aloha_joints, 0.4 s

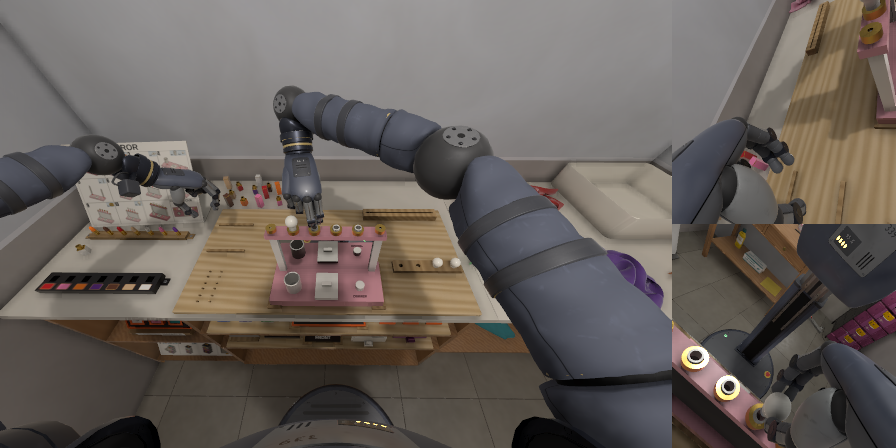R joints 98 -9 -98 45 129 -115 -130, 490 52 1088, 0 0 -100, -99 -17 0, 23, tips 15 28 124, 24 65 125, 7 65 125, -11 43 56, -22 41 51. L joints 105 68 -113 88 120 -51 -42, 563 357 1034, 1 0 -100, -64 77 0, 35, tips 16 -22 124, 23 -72 125, 6 -72 125, -10 -40 66, -21 -39 59. Torso joints 745. Base. Head 0 48. Camera 129 1 1455, 67 0 -74, 0 -100 0
[1.833, 1.182, -1.976, 1.529, 2.099, -0.885, -0.741, 0.37, 0.016, -0.022, 0.124, 0.023, -0.072, 0.125, 0.006, -0.072, 0.125, -0.010, -0.040, 0.066, -0.021, -0.039, 0.059, 1.703, -0.158, -1.710, 0.792, 2.249, -1.999, -2.275, 0.24, 0.015, 0.028, 0.124, 0.024, 0.065, 0.125, 0.007, 0.065, 0.125, -0.011, 0.043, 0.056, -0.022, 0.041, 0.051, 0.745, 0.000, 0.000, 0.000, 0.001, 0.837]

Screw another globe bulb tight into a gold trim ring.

[1.834, 1.182, -1.976, 1.530, 2.098, -0.885, -0.740, 0.37, 0.015, -0.022, 0.124, 0.023, -0.072, 0.125, 0.006, -0.071, 0.125, -0.010, -0.040, 0.065, -0.021, -0.039, 0.059, 1.686, -0.166, -1.713, 0.779, 2.234, -1.991, -2.285, 0.08, 0.016, 0.040, 0.121, 0.023, 0.059, 0.124, 0.006, 0.059, 0.123, -0.011, 0.043, 0.056, -0.021, 0.040, 0.052, 0.745, 0.000, 0.000, 0.000, 0.001, 0.837]
